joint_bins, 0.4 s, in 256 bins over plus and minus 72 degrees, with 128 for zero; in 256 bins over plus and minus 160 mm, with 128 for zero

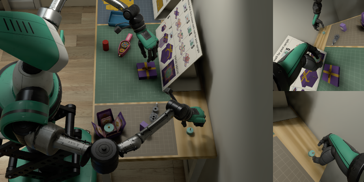R joints 102 30 -95 70 77 -52 27, 695 -100 879, -1 1 -100, 94 34 0, 29, tips 15 16 124, 15 77 125, 6 44 74, -10 40 66, -21 39 60. L joints 149 66 -137 111 -61 41 160, 524 207 962, 7 -7 -100, -64 76 -9, 14, tips 15 -32 124, 23 -62 126, 6 -61 125, -10 -40 66, -21 -39 60. Torso joints 185. Base. Camera 404 -833 2154, 4 58 -81, 100 -5 1

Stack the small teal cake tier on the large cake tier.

122 127 127 125 125 133 127 78 128 128 128 128 128 128 128 128 128 128 128 128 128 128 128 128 128 128 128 128 128 128 38 128 128 128 128 128 128 128 128 128 128 128 128 128 128 128 128 128 128 128
